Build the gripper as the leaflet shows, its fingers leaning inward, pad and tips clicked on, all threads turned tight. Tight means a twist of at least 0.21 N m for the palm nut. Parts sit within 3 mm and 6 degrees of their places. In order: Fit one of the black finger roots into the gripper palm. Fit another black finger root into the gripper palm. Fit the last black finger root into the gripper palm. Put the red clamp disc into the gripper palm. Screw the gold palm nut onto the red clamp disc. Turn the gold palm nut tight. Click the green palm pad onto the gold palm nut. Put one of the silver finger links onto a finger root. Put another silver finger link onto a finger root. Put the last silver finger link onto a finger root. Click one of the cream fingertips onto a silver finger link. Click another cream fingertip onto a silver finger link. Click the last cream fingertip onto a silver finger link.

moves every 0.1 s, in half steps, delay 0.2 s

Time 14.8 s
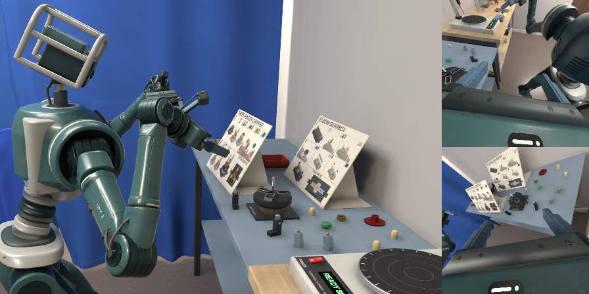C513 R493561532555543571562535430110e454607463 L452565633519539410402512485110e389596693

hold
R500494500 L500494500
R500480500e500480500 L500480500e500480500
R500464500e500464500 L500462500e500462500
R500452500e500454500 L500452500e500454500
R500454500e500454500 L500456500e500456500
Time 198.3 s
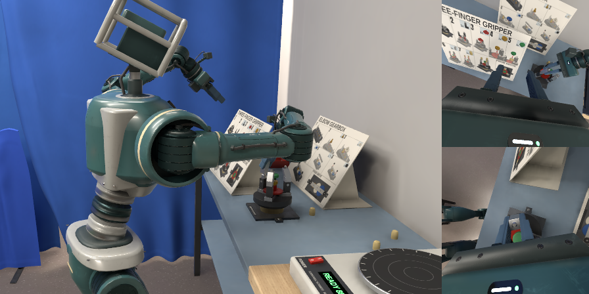C513 R539605629469586539578500562019e546563534 L500554664567570523533500406049e402549680

R500528500
R500522500
hold
R500504500
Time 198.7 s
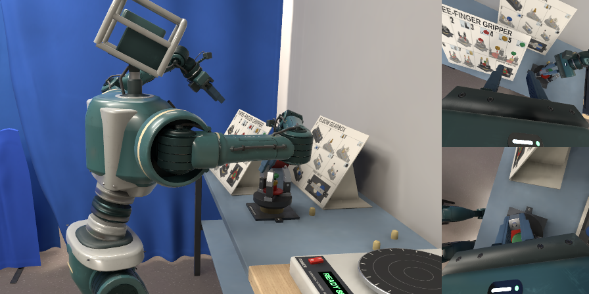C513 R539609629469586539578500562019e546565534 L499554664567570523533500406049e402549680

hold
R500504500500500500510
hold
hold
R500500500
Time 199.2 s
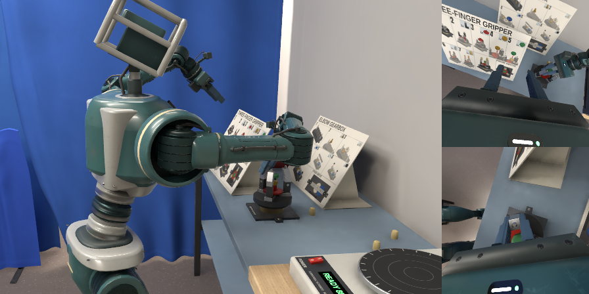C513 R539609630469586540578500562019e546565534 L499554664567570523533500406049e402549680

R500494500
R500466500
R507438497500504500500
R533432483506516503500
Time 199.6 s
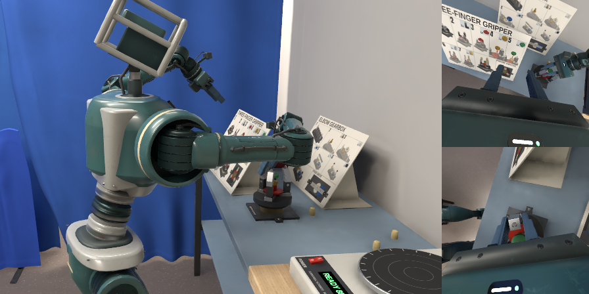C513 R539610629469586540578500562029e546565533 L499554664567570523533500406049e402549680

R564446465509526507517
R586468452513532510500
R590484451513534508500
R593504449513534506500
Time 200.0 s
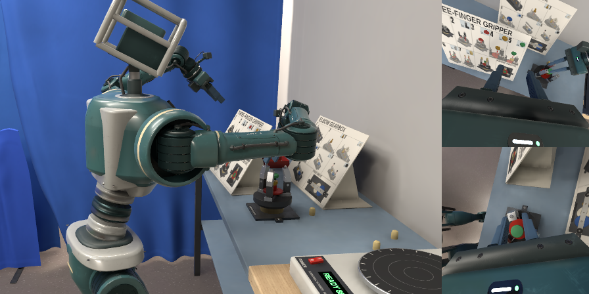C513 R545598626471584545584500554032e548560528 L499554664567570523533500406049e402549680

R590516451513534506500
R583540458514534504500
R572564466516534504500
R554584478516534502500e497542451
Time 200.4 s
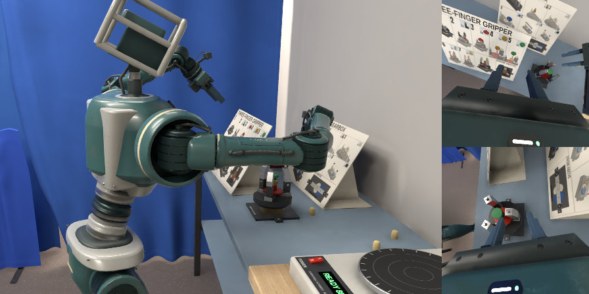C513 R564597615480578559595500532046e551564512 L499554664567570523533500406049e402549680

R540594488514534502500
R527598496514534500500
R518596501514532500500
R510578503512524500500
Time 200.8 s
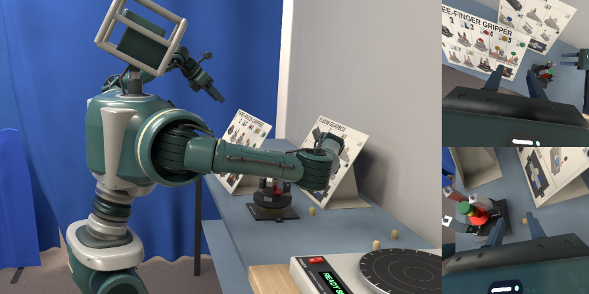C513 R577613610494571571600500508046e551572502 L500554664567570523533500406049e401549680

R505554507508516499500
R503528505
R502510502
hold
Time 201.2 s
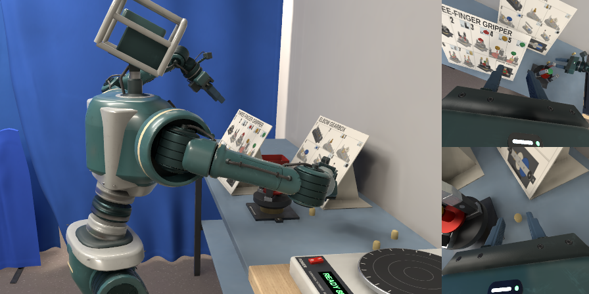C513 R579629611507564576599501490046e549580500 L500554664567570523533500406049e401549680

hold
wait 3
R503514509
R506528517
R502538525
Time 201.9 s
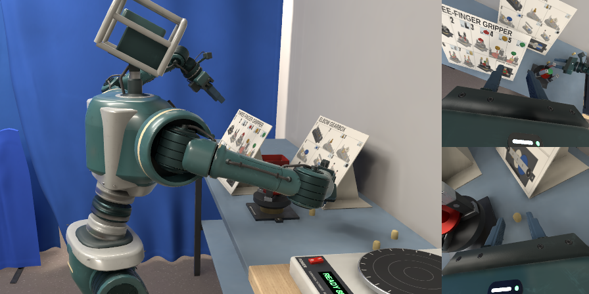C513 R580631611508564576599500489046e549581501 L500554664567570523533500406049e401549680

R502534525500500500486
R501528518
R502518512
hold
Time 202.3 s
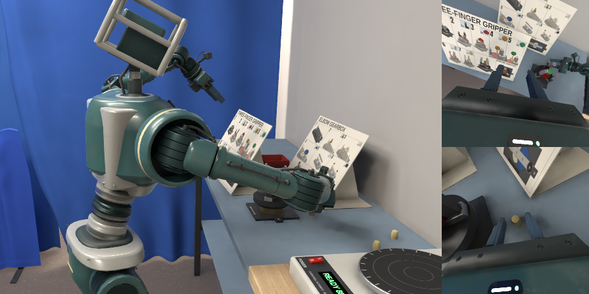C513 R580638616508564576599501489036e548585506 L499554664567570523533500406049e401549680

hold
hold
R500500500500500498468
hold
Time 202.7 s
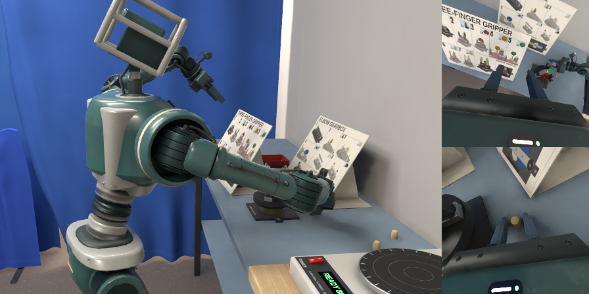C513 R581639617508564576599501489032e548586508 L500554664567570523533500406049e401549680

hold
hold
hold
hold
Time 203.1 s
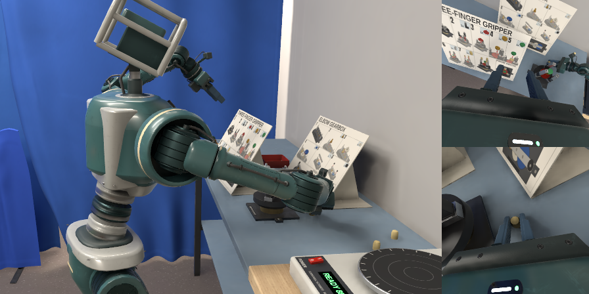C513 R581639617509564576599500489019e548586508 L500554664567570523533500406049e401549680

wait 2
R498476486
R497448469
R492428448500502500500
R483424437500506502500
R475420436500508502500
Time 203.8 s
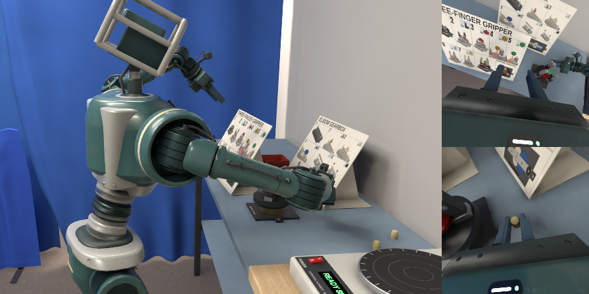C513 R580632613509564576599500489019e549583504 L500554664567570523533500406049e401549680

R468418443500508500500
R456416457500510500500e495448441
R445416476500510502500
R434422498498510502500
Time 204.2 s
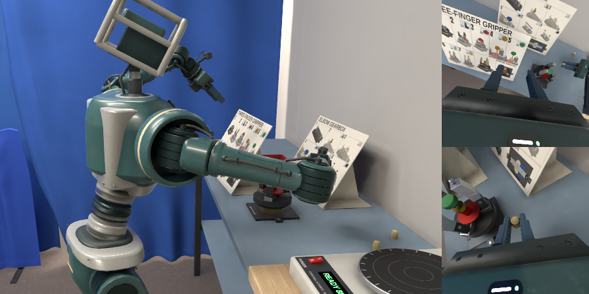C513 R575616600514564576598500483019e549573488 L500554664567570523533500406049e401549680

R426430519500510500500
R421442539500512500500
R420452551500512500500
R421460557500510500500
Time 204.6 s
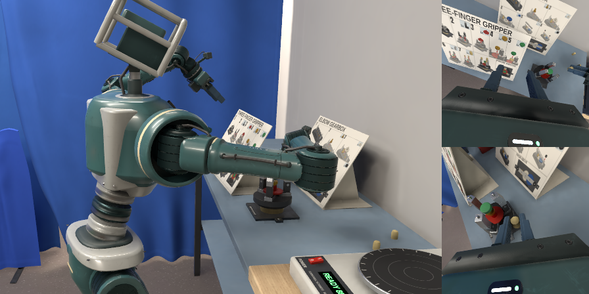C513 R560600601519564574597500475019e549565484 L499554664567570523533500406049e402549680

R420464559500510500500e512480585
R420472559500510500500
R427482556500510500500
R448504539
